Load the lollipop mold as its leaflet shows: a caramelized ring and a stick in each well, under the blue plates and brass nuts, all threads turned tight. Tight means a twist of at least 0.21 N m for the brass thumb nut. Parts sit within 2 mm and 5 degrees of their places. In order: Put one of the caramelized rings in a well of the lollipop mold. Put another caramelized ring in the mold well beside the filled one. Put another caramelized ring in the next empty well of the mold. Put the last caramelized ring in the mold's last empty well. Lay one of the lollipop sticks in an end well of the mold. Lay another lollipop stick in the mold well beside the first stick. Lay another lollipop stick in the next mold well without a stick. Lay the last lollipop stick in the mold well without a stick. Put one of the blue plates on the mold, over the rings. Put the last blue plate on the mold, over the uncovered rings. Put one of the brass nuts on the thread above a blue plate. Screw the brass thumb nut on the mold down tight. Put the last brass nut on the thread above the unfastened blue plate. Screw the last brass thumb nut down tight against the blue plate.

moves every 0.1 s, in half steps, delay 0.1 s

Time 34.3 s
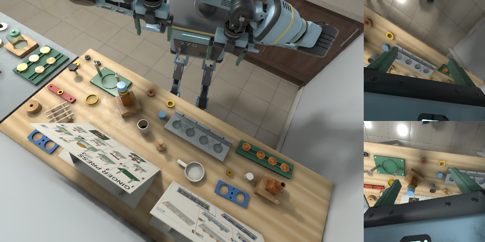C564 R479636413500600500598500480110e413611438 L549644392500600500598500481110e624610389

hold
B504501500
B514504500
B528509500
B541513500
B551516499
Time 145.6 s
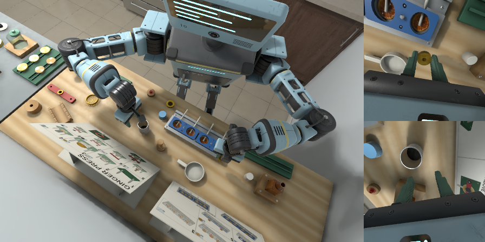C564 R456697347500600500449500414046e401652398 L553700310500600500594500465028e629649325

L414498584501432502500
L414500584501432502500
L414500584500432500500
L412500582498432501500
L420504575499436503500e408488504
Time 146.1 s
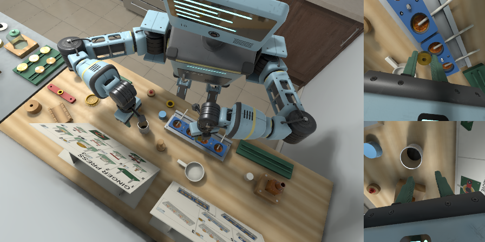C564 R456697347500600501449500414046e401651398 L530700332501600500596499527028e606646321

L434514564501446502500e426490507
L457522544501460502500e445506507
L480528520501478502500e473514503
L495524503500490500500
hold
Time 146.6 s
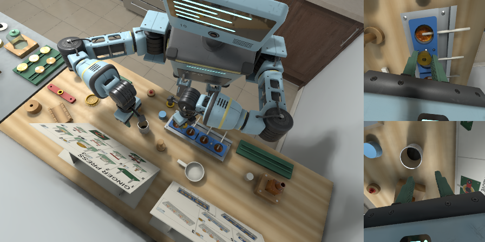C564 R456697347500600500449500414046e401651398 L515704346500600500577500564028e589645322

L500502500
hold
hold
L501502502
L502506503
L503508505
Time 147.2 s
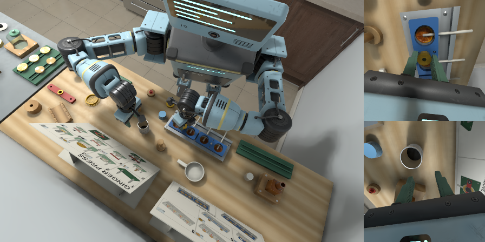C564 R456697347500600500449500414046e400651398 L515706346500600500576500565028e588646322

L503506505
L501506502
L500506500
L500506500
L500506500
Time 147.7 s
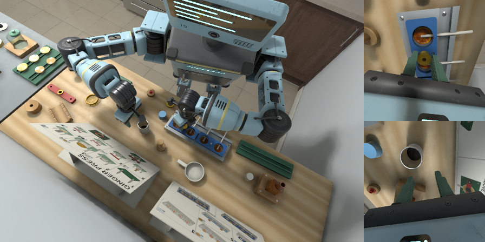C564 R456697347500600500449500414046e401651398 L515707347500600500576500565028e589647322

L500506500
L500506500
hold
L500500500
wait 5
L500500500501516502500
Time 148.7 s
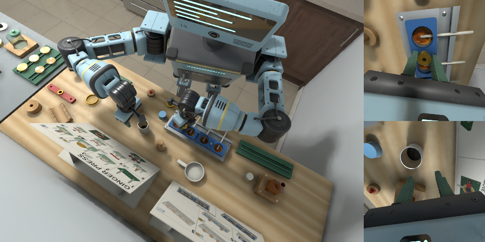C564 R456697347500600500449500414046e400651398 L516708347500600500576500565028e588648322

L500500500500536500500
L500502500500566500500
L500502500500590500500
L500502500500604500500e500502500
L500502500500606500500
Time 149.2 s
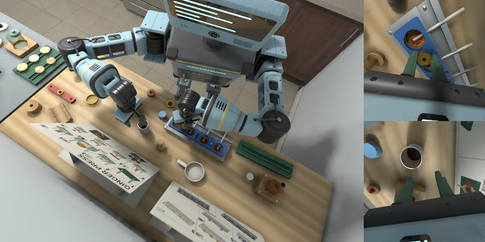C564 R456697347500600500449500414046e400651398 L516708347500600500599500516028e589649322

L500502500500606500500
L500502500500606500500
L499502498500608500500e500502500
L499502498500608500500
L499502498499606498500
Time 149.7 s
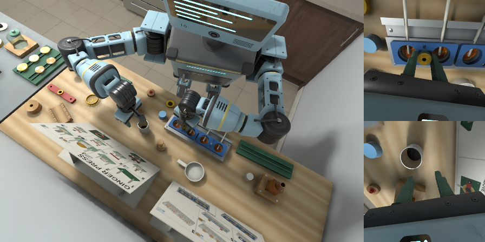C564 R456697347500600500449500414046e401651398 L516708347500600500568500426028e589650322

L499502498499606498500
L499502498500608500500
L499502498498608501500e500500500
L497502499498606501500
L497502499500606500500
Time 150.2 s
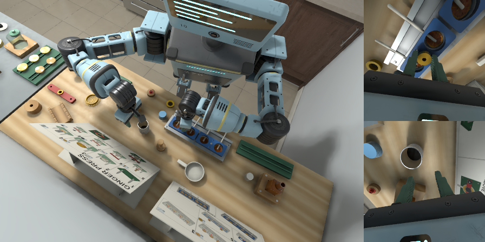C564 R456697347500600500449500414046e400651398 L516708347500600500476500403028e589651322

L497502499500606500500
L497502499498608501500e498498501
L498502501497608499500
L498502501499606498500
L498502501500606500500
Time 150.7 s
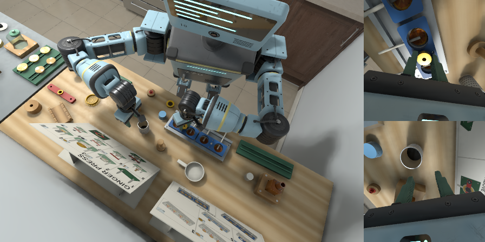C564 R456697347500600500449500414046e401651398 L516708347500600500406500466028e589652322

L498502501500608500500
L498502501500608500500e500500500
L498502501500606500500
L498502501500606500500
L498502501500608500500
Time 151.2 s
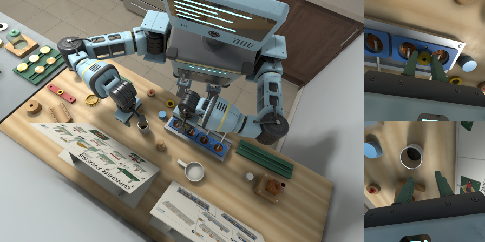C564 R456697347500600500449500414046e401651398 L515708347500600500420500560028e589652322

L499502503499608498500
L499502503499604498500e496498500
L501502502499586498500
L500502500500564500500
L500502500500536500500
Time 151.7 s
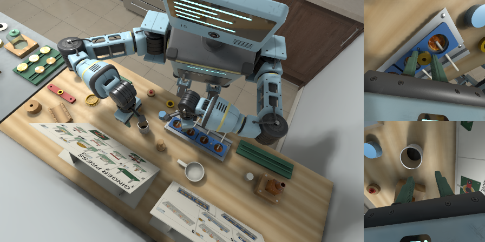C564 R456697347500600500449500414046e401651398 L515708347500600500495500600028e589653322

hold
hold
L500502500500484500510
L503502501500464500509
L502500499500432500500e498494501
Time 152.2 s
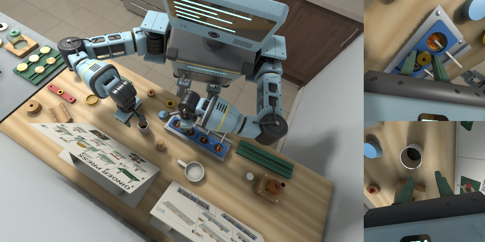C564 R456697347500600500449500414046e400651398 L515709347500600500498500600038e589654322

L500500500500406500500
L500500500500394500500
L500500500500392500500e500496500
L500498500500392500500
L500500500500392500500
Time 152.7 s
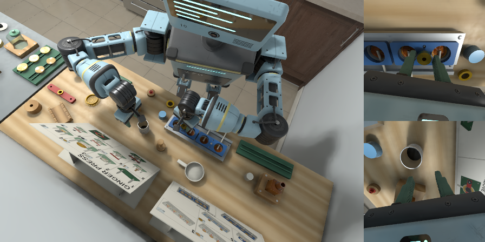C564 R456697347500600500449500414046e401651398 L516708347500600500422500562037e589653322

L500502500501392502500e500500500
L500500500501392502500
L500500500500394500500
L500500500500394500500e498492501
L500500500500392500500
